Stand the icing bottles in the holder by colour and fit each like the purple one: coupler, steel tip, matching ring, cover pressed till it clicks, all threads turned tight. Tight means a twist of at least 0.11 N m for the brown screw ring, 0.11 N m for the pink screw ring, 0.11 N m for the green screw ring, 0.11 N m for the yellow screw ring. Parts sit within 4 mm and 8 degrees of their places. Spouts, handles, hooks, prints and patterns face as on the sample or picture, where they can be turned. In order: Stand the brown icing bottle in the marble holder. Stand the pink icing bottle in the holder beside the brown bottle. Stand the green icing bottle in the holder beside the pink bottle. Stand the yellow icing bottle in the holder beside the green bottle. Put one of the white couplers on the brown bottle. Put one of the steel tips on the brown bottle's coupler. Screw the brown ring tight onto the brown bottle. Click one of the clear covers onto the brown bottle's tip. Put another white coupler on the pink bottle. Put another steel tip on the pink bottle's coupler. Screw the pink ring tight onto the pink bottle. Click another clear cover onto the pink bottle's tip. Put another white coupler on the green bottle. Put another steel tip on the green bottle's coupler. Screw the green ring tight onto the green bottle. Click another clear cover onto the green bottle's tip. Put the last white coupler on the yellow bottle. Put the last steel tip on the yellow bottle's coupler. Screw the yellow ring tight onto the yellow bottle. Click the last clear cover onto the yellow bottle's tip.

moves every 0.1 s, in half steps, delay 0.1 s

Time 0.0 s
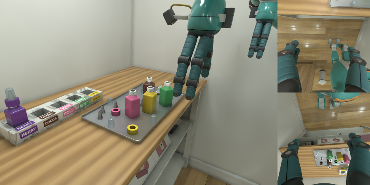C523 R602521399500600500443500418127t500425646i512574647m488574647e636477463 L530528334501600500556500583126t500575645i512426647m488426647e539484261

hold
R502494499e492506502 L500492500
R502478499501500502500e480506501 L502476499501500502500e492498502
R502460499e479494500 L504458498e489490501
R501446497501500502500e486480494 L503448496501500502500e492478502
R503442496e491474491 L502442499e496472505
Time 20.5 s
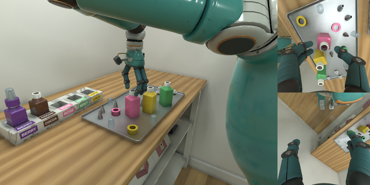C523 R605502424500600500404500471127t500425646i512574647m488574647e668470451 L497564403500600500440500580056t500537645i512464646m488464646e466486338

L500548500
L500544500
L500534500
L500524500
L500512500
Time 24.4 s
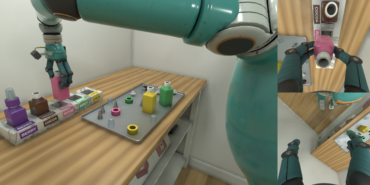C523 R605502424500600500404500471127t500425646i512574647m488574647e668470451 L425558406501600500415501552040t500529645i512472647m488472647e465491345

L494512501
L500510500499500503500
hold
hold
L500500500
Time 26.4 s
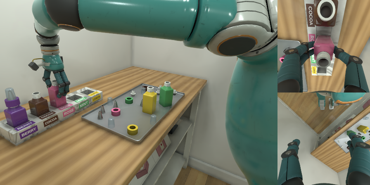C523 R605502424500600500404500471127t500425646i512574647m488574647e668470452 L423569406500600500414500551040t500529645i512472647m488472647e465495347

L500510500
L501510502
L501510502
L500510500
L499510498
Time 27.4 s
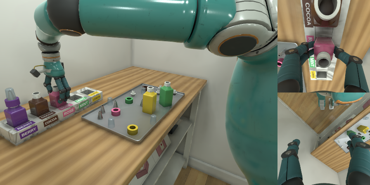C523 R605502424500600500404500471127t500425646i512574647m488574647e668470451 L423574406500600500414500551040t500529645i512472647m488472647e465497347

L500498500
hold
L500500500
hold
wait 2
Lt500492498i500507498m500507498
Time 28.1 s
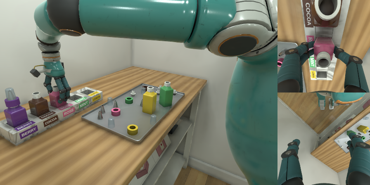C523 R605502424500600500404500471127t500425646i512574647m488574647e668470452 L423574406500600500414500551040t500529645i512472647m488472647e465497347

L500498500t500499500i500501500m500501500
Lt500501500i500498500m500498500
L500494500t500502500i500497500m500497500
L500476500t500503500i500496500m500496500
L504454503t500507500i500493500m500494500
L517438507500502500500i500495500
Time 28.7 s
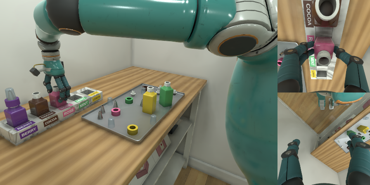C523 R605502424500600500404500471127t500425646i512574647m488574647e668470451 L423570407500600500414500551047t500532646i512468647m488468647e465495346

L537430514500506500500t500504500
L565440525499510498500
L587456533499514498500
L602470535500516500500
L605482533500518500500
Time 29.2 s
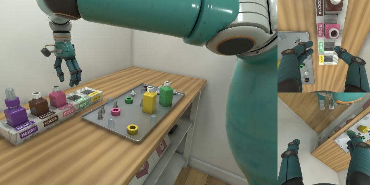C523 R605502424500600500404500471127t500425646i512574647m488574647e668470452 L439555413500600500419500559056t500537646i512464647m488464647e466488343

L608490529499518498500
L607494527501516497500
L610498524502516499500
L610500521500518500500
L610504521499518498500e501504529
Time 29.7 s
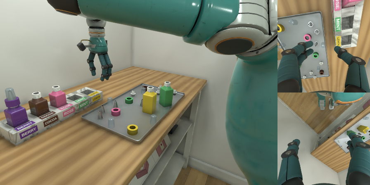C523 R605502424500600500404500471127t500425646i512574647m488574647e668470452 L468553419499600500430499571056t500537646i512464647m488464647e466488345

L610506521499518498500
L611506518499518498500
L610508517499516498500
L609508517502516499500
L610508517502518499500
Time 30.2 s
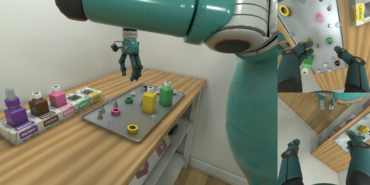C523 R605502424500600500404500471127t500425646i512574647m488574647e668470451 L499555424500600500442500581056t500537646i512464647m488464647e467492358

L613508517499518498500
L610510519499516498500
L600510518500516500500e530518575
L588508517500514500500e532512569
L567504512500510500500
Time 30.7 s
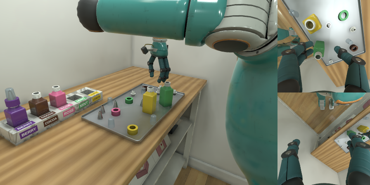C523 R605502424500600500404500471127t500425646i512574647m488574647e668470451 L527557429500600500456500590056t500537646i512464647m488464647e475498378

L545504508500506500500
L522500504502504499500
hold
hold
hold
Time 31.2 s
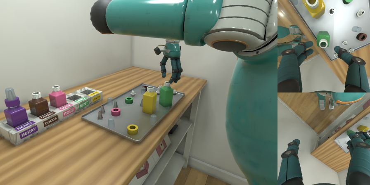C523 R605502424500600500404500471127t500425646i512574647m488574647e668470451 L536557430500600501460499592056t500537646i512464647m488464647e477499383

L498516501499498498500
L498532501
L497544499498498501500
L499550498
L500550500500498500500
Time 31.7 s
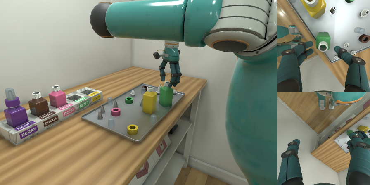C523 R605502424500600500404500471127t500425646i512574647m488574647e668470451 L535565430500600500458500591056t500537646i512464647m488464647e477504383

L500546500
L500536500
L500524500
L500512500
hold
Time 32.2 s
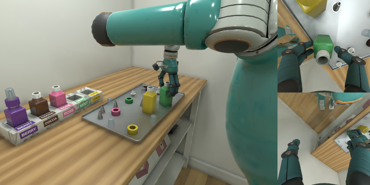C523 R605502424500600500404500471127t500425646i512574647m488574647e668470451 L535574430500600500458500591056t500537646i512464647m488464647e478508383

hold
Lt500496500i500504500m500504500
Lt500495500i500505500m500505500
Lt500495500i500505500m500505500
Lt500495500i500505500m500505500
Lt500495500i500505500m500505500
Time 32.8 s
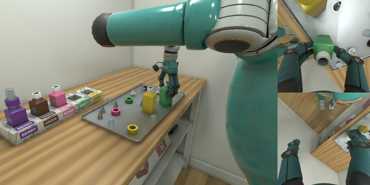C523 R605502424500600500404500471127t500425646i512574647m488574647e668470451 L535574430500600500458500591047t500532646i512469647m488468647e478508383

Lt500495500i500505500m500505500
Lt500499500i500501500m500501500
Lt500493498i500505499m500505499
Lt500486496i500510497m500510497
Lt500482494i500513496m500513496
L500498500t500484495
L496480500t500483495i500513497m500513497
L488462502500498500500
L463454503500494500500
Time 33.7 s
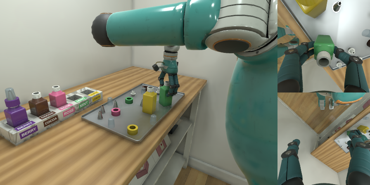C523 R605502424500600500404500471127t500425646i512574647m488574647e668470451 L535572430500600500458500591040t500529645i512472646m488472646e477506382

L435456505500490500500
L412464505500486500500
L401472505500482500500
L396480500500482500500
L394482497500482500500e480470445
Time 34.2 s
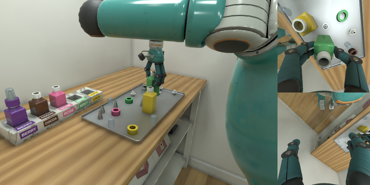C523 R605502424500600500404500471127t500425646i512574647m488574647e668470451 L514562432500600500447500585040t500529645i512472646m488472646e470498369

L394488492501482502500
L394488492501482502500
L395492490500484500500
L396492487500484500500
L395494485499482503500
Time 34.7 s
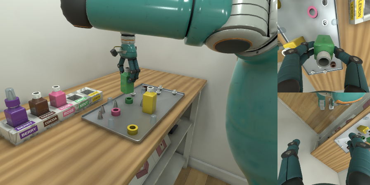C523 R605502424500600500404500471127t500425646i512574647m488574647e668470451 L485559429501600500434500575040t500529645i512472646m488472646e467493356

L397494484499482503500
L395494485500482500500
L393496486500482500500
L395498485500482500500
L398498486501482502500
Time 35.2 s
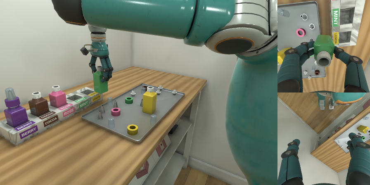C523 R605502424500600500404500471127t500425646i512574647m488574647e668470451 L456558426501600500422501562040t500529645i512472646m488472646e466493352

L406498489501484502500
L418498491500486500500
L440498493498490501500
L460500496499492503500
L478508498
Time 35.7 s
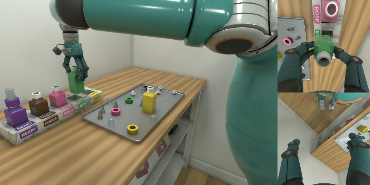C523 R605502424500600500404500471127t500425646i512574647m488574647e668470451 L435558423501600500415501552040t500529645i512472646m488472646e467495356

L493512499
L500510500
hold
hold
hold
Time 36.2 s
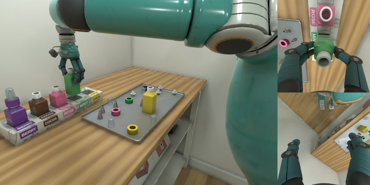C523 R605502424500600500404500471127t500425646i512574647m488574647e668470451 L433560423500600500414500551040t500529645i512472646m488472646e467496357

hold
L501504502
L502508504
L503510501
L502510499
L500510500
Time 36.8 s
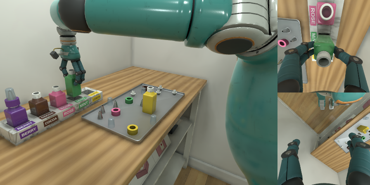C523 R605502424500600500404500471127t500425646i512574647m488574647e668470451 L433562424500600500414500551040t500529645i512472646m488472646e467497357

L500510500
L500510500
L500510500
L500510500
L500510500
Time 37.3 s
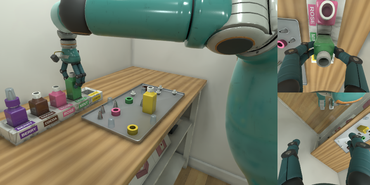C523 R605502424500600500404500471127t500425646i512574647m488574647e668470451 L433565424500600500414500551040t500529645i512472646m488472646e467498357

L500512500
L500510500
L500510500
L500510500
L500512500
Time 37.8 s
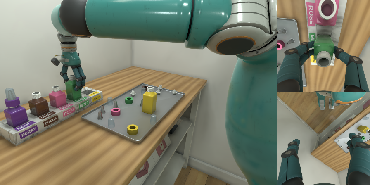C523 R605502424500600500404500471127t500425646i512574647m488574647e668470451 L433568424500600500414500551040t500529645i512472646m488472646e467500358

L500510500
L500510500
L500510500
L500510500
L500510500
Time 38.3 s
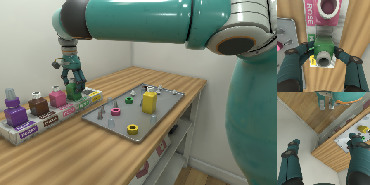C523 R605502424500600500404500471127t500425646i512574647m488574647e668470451 L433572424500600500414500551040t500529645i512472646m488472646e467501358

L500510500
L500510500
L500510500
L500508500
L500498500
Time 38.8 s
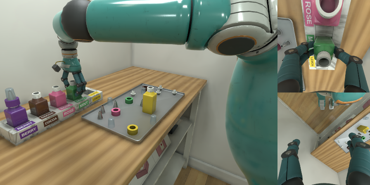C523 R605502424500600500404500471127t500425646i512574647m488574647e668470451 L433574424500600500414500551040t500529645i512472646m488472646e467502358

hold
L500500500
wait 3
L500498500t500485496i500512497m500512497
Lt500493499i500505499m500505499
Lt500501500i500499500m500499500
L500494500t500502500i500498500m500498500
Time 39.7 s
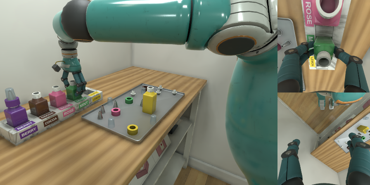C523 R605502424500600500404500471127t500425646i512574647m488574647e668470451 L433574424500600500414500551041t500529645i512471646m488471646e467502358

L500478500t500503500i500497500m500497500
L502456499t500503500i500496500m500496500
L511436499t500506500i500494500m500494500
L525426496
L553430493m500497500
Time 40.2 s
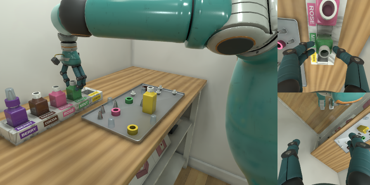C523 R605502424500600500404500471127t500425646i512574647m488574647e668470451 L435563423500600500414500551052t500535645i512466646m488466646e466496355

L579446490
L594466489501502497500
L599482486
L603494486499502498500
L606500487
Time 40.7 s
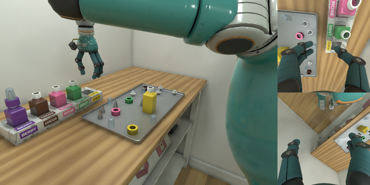C523 R605502424500600500404500471127t500425646i512574647m488574647e668470451 L458552420500600500414500552056t500537645i512464646m488464646e466488345

L606504487500502500500
L603508489
L604510488501502497500
L604512488
L604514488499502498500e500504522
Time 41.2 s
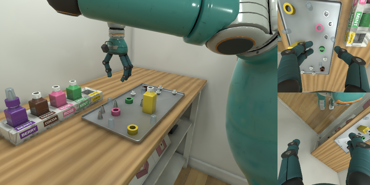C523 R605502424500600500404500471127t500425646i512574647m488574647e668470451 L486554416500600501415500553056t500537645i512464646m488464646e466488345

L603514489e502510533
L592512490499502498500
L580510489
L562508492
L541504496
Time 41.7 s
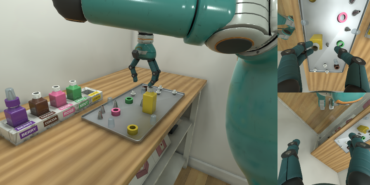C523 R605502424500600500404500471127t500425646i512574647m488574647e668470451 L511557413500600500416500554056t500537645i512464646m488464646e466492354

L521502498
hold
L500500500500502500500
hold
L500502500500500500500
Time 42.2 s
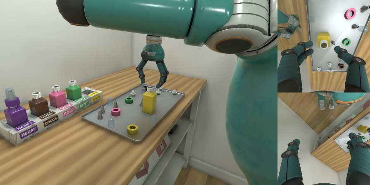C523 R605502424500600500404500471127t500425646i512574647m488574647e668470451 L515557413500600500416500555056t500537645i512464646m488464646e467493356

L498510501500494500500
L498522501500490500500
L499538503500488500500
L499552503500490500500
L500554500
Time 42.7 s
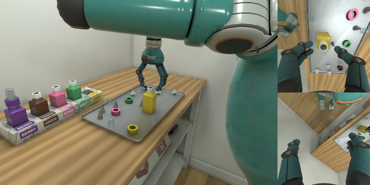C523 R605502424500600500404500471127t500425646i512574647m488574647e668470451 L515564413500600500413500549056t500537645i512464646m488464646e467497357

L500548500
L500538500
L500528500
L500514500
hold
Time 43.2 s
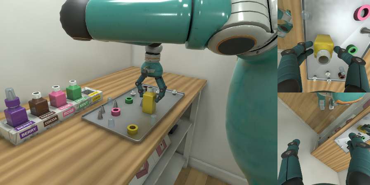C523 R605502424500600500404500471127t500425646i512574647m488574647e668470451 L515574413500600500412500548056t500537645i512464646m488464646e467502357

hold
L497500499t500496500i500504500m500504500
Lt500495500i500505500m500505500
Lt500495500
Lt500495500i500505500m500505500
Lt500495500i500505500m500505500
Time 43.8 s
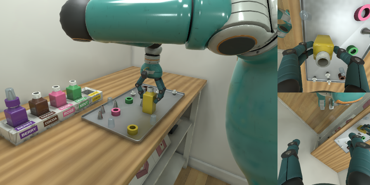C523 R605502424500600500404500471127t500425646i512574647m488574647e668470451 L515574413500600500412500548048t500533645i512468647m488468647e467502357

Lt500495500i500505500m500505500
Lt500499500i500501500m500501500
L500502500t500493498i500504499m500504499
Lt500487497i500509498m500509498
Lt500483495i500513497m500513497
hold
L500496500t500483495i500513497m500514497
L497480499i500513497
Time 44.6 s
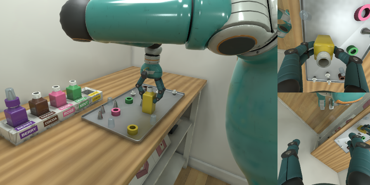C523 R605502424500600500404500471127t500425646i512574647m488574647e668470451 L515574413500600500412501548040t500528645i512471646m488471646e467502357

L492460502
L470450507
L442448510
L419456518
L407470524500502500500e499470476
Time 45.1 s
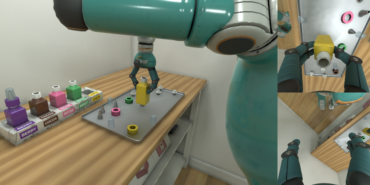C523 R605502424500600500404500471127t500425646i512574647m488574647e668470451 L503563415500600500412500548040t500528645i512472646m488472646e466494351

L403480531
L403484535
L402490538501502502500
L405494539
L406496540
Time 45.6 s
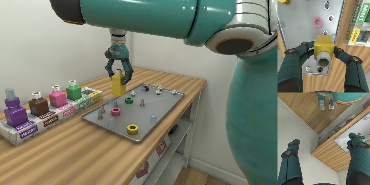C523 R605502424500600500404500471127t500425646i512574647m488574647e668470451 L477559425501600500413500549040t500528645i512472646m488472646e466493351

L407496542500502500500
L405496543
L406496540
L415496536499502503500
L426496532
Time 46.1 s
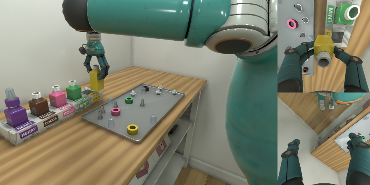C523 R605502424500600500404500471127t500425646i512574647m488574647e668470451 L452558436501600500414501551040t500528645i512472646m488472646e468497364

L446496522
L465498514
L481504508
L495512503
L497510499
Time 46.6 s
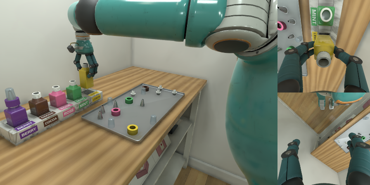C523 R605502424500600500404500471127t500425646i512574647m488574647e668470451 L443559440500600500414500551040t500528645i512472646m488472646e471499371

L500504500
hold
hold
L500500500
L500504500
L500508500500498500500
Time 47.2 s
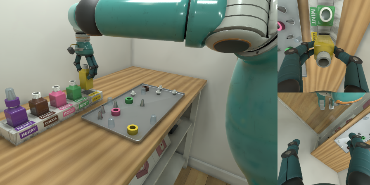C523 R605502424500600500404500471127t500425646i512574647m488574647e668470451 L443560440500600500414500551040t500528645i512472646m488472646e471499371

L500510500
L501510502
L501510502
L500510500
L500510500
